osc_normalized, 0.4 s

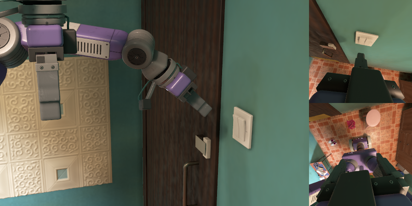R 294 -45 1445, 0 0 -100, 0 -100 0, 94. L 656 184 1344, 73 1 -68, 1 -100 0, 0. Camera 294 -662 1601, 26 93 -25, 96 -27 0

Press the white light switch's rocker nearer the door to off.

[0.000, 0.000, 0.000, 0.000, 0.000, 0.000, -1.00, 0.042, 0.000, -0.034, 0.000, 0.000, 0.000, 1.00]
